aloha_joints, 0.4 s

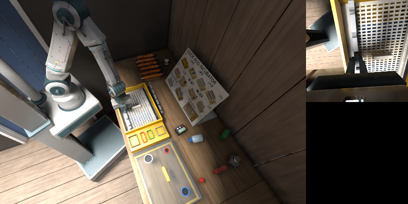R joints 30 28 -24 142 43 16 21, 249 -247 64, 0 0 -100, 91 -42 0, 11. Torso joints 545. Base. Camera 24 -708 881, 40 38 -83, 69 -73 0
[0.528, 0.487, -0.426, 2.478, 0.747, 0.286, 0.363, 0.10, 0.545, 0.000, 0.000, 0.000]

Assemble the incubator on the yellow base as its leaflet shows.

[0.533, 0.490, -0.421, 2.477, 0.750, 0.283, 0.361, 0.24, 0.545, 0.000, 0.000, 0.000]
